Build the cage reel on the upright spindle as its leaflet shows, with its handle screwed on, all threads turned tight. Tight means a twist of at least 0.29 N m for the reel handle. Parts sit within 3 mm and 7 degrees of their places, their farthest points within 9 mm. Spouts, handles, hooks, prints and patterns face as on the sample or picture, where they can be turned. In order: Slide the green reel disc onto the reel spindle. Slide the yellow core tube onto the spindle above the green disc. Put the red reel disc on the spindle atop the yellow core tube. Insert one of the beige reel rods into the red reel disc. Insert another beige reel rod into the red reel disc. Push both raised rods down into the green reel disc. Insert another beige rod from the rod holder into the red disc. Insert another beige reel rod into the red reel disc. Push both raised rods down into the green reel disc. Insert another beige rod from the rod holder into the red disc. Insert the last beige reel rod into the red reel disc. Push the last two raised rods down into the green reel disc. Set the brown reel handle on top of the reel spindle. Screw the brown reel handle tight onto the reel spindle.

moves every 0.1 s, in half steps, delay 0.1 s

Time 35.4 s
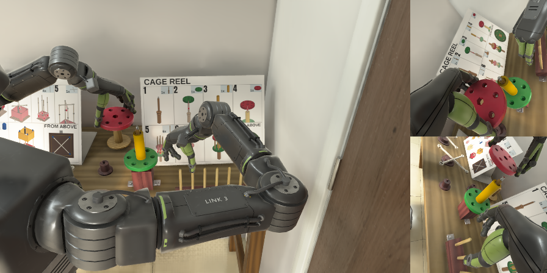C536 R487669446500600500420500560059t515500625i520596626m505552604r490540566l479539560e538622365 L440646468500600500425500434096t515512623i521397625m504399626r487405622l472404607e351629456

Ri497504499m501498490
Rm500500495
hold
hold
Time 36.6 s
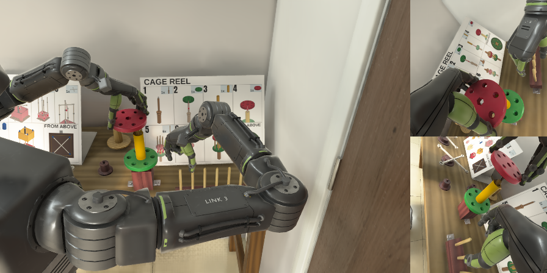C536 R487669446500600500420500560041t515507624i515582626m506544574r490540566l479539560e538622365 L451645465505600497425502434096t515512623i521397625m504399626r487405622l472404607e361630457

Rt500510500i500488500 L510514492499500497500
Rt500509500i500487500 L499520497
Rt500509500i500493500 L498524499
Rt500510500i500495500 L498524499
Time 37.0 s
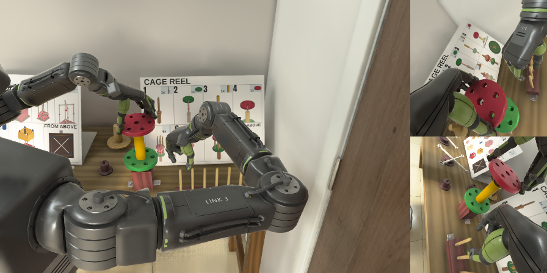C536 R487669446500600500420500560020t515520625i515568626m506544574r490540566l479539560e538622365 L456648463507600497425503433096t515512623i521397625m504399626r487405622l472404607e364632456

Rt501509498i502488497m500500499r500500499l500500499 L497522501
Rt500503500i500498500m500500501r499500500l500501500 L496516499
Rt500509498i501490497m500500499r500500499l500500499 L497508498
Rt500500501i499505501m500500501r500500501l500500501
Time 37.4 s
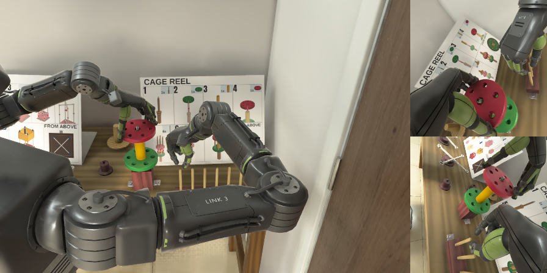C536 R487669446500600500420500560005t516531624i516558624m506544574r490540566l479539559e538622365 L456654464507600497425503433096t515512623i521397625m504399626r487405622l472404607e363635455

L498502499
Rt500496501
hold
Rr500500499 Lt502449502i499522504m501514500r501504501
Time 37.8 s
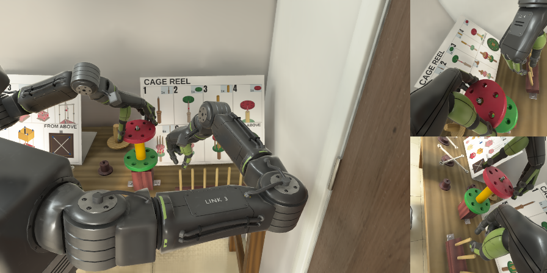C536 R487669446500600500420500560007t515530624i516562625m506544575r490540567l479539560e538622365 L456654464507600497425503433096t515512623i521397625m504399626r487405622l472404607e363635455

R498504499 Lt501459504i499517503m501511500
R498510499 Lt501473505i499511503m501507500r500502500
R498518499 Lt500491502i500503501m500503500r500501500
R498524499t499505500i500495500 Lt500501500i500499500m500499500r500499500l500499500
R498520496 Lt500503498i500497499m500497500r500497500l500497499
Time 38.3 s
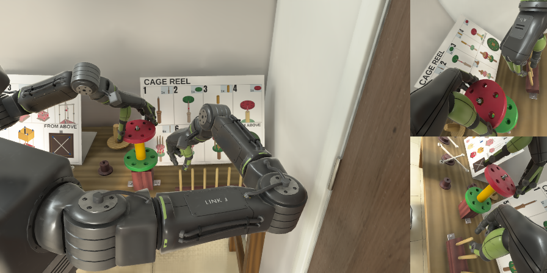C536 R487671446500600500420500560008t515530624i516562625m506544575r490540566l479539560e538623365 L456654464507600497425503433096t515513623i521396625m504399626r487405622l472404607e363635455

R499512497t500505500 L497498498t500505498i500495498m500495500r500495500l500495498
R498504499t500505500i500495500 L497492498t499509494i500490494m500487495r500482495l501488493
Rt500505500i500495500 L496482499t500505496m500490495r500483495
Rt500505500i501495500 L485460504501500498500t500501498i500494496e491478506
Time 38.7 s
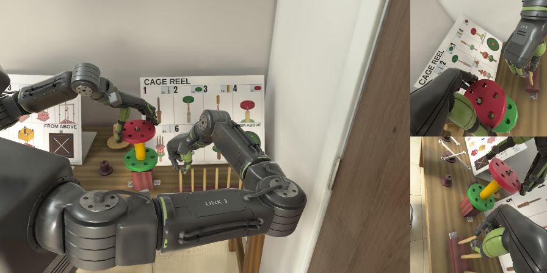C536 R488675446500600500420500560000t515536625i516557626m506544575r490540566l479539560e538625365 L456654463507600497425503433096t515519620i521392623m504393625r487397621l472400604e363635455

Rt501504498i501496498m500500499l500500499 L472440510505500496500t503499501i500498499e477468509
Rt501506497i501494497m500500497r500500497l501500497 L452432518509500494500t500499501l499496497
L434436525510500492500t501500500
Rt501508498i501492498m500500497r500500497 L423440532514500490500t501500500
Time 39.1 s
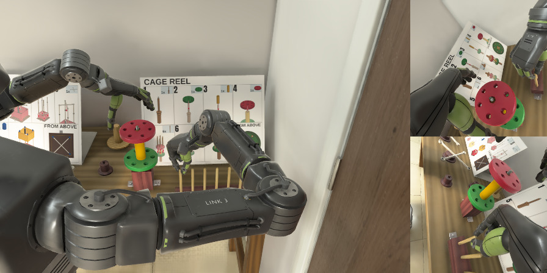C536 R488675446500600500420500560000t515537624i516556626m506544573r490540565l479539559e538625365 L450643466510600500426507434096t516520619i521386619m504386621r487385617l473394601e358630456

Rm500500497r500500497l500500497 L418442536516502491500t499500500l499496497
L416446535514502490500
Rm500500497r500501498 L420448532514500490500
Rm500500497r500501498l500501499 L432456529513500492500
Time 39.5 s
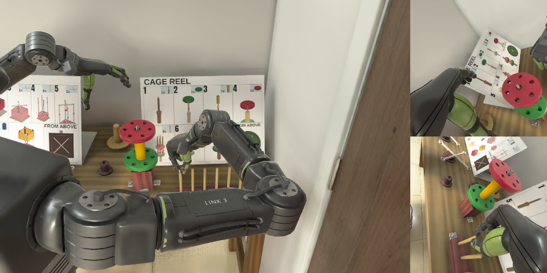C536 R487675446500600500420500560000t515537624i516555626m506544570r490540561l479539555e538625365 L433630474517598511426520436096t516520619i521386620m504386621r487385617l473393600e340626454

L447464522509500494500l499496497
L464476514505500496500
L480484508504500498500
L491492503l499496497
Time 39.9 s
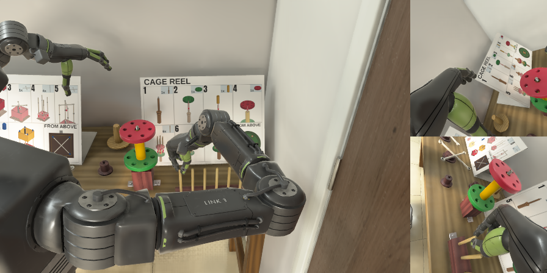C536 R487675446500600500420500560000t515537625i516555626m506544567r490541560l478540554e538625365 L421622480522596518427529437096t515520619i521386620m504386621r487385617l473392600e329625450

hold
hold
hold
Lm500501500
Lt500498501i498502501m500517502r500509502
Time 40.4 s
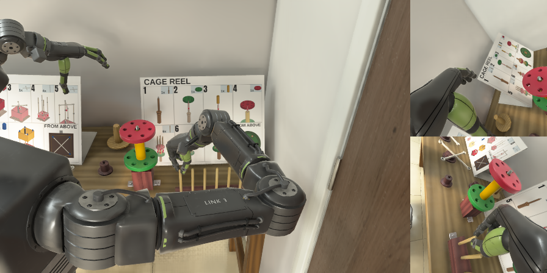C536 R487675446500600500420500560000t515537625i516555626m506544567r490541560l478540554e538625365 L420621480522596519428529438096t515520619i521386620m504386621r487385617l472390598e328624450

Lt500496503i496505503m500547492r500536501l501520508
Lt500493504i495507504m502561470r501566479l505555502
Lt500493503i496507503m502550456r503563454l507569475
Lm503525463r505537454l506548454
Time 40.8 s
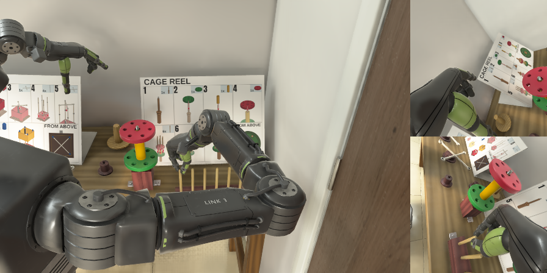C536 R487675446500600500420500560000t515537625i516555626m506544567r490541560l478540554e538625365 L420621480522596519428529438084t515516622i517391623m504442603r485440609l473428606e328624450

Lr503508471
Lm500502493r500501488l501502484
Lr500500494l500500495
Lr499500498
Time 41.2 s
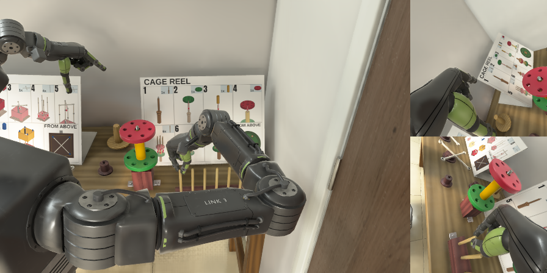C536 R487675446500600500420500560000t515537625i516555626m506544567r490541560l478540554e538625365 L420621480522596519428529438070t515512623i515396624m506457575r491460568l479462562e328624450

Lr500500499
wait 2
R499490497 Lt500494501i500503501
R499480497 Lt500483502i500512501
R498464499 Lt500483501i500512501
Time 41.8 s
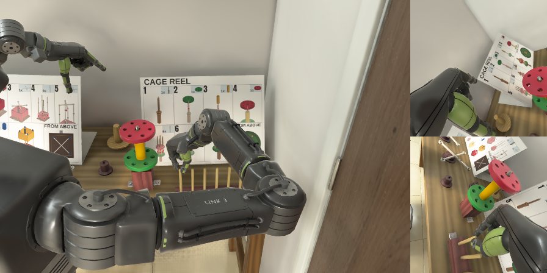C536 R487674446500600500420500560000t515537625i516555626m506544567r490541560l478540554e538624365 L420621480522596519428529438066t515509624i515398625m506457574r490460566l479461560e328624450

R497450501 Lt500487501i500511500
R492434502 Lt500489500i500510500
R484424502 Lt500486500i500511500
R478412504500502500500e496460519 Lt500487500i500510500
